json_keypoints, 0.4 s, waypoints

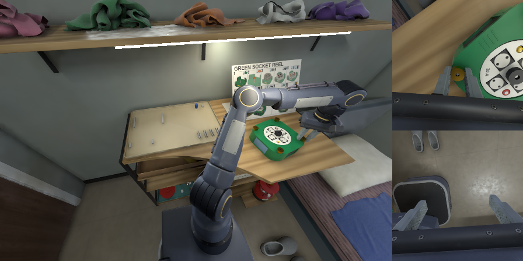R 328 -349 842, 0 0 -100, 0 -100 0, 110. L 533 349 857, 1 0 -100, -84 54 -1, 23. Base. Head 78 47. Camera -13 78 1309, 14 67 -73, 98 -20 0
{"right": {"points": [328.6, -349.0, 961.5, 328.4, -283.8, 841.6, 328.4, -413.8, 841.4]}, "left": {"points": [532.6, 349.0, 977.0, 515.5, 360.5, 856.9, 551.4, 337.2, 857.2]}, "base": [0.0, 0.0, 0.000], "head": [1.370, 0.821]}

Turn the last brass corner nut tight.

{"right": {"points": [328.6, -348.8, 961.6, 328.5, -283.6, 841.7, 328.5, -413.6, 841.5]}, "left": {"points": [533.4, 350.0, 975.2, 525.6, 355.8, 855.1, 541.8, 344.1, 855.2]}, "base": [0.1, 0.0, 0.000], "head": [1.369, 0.821]}
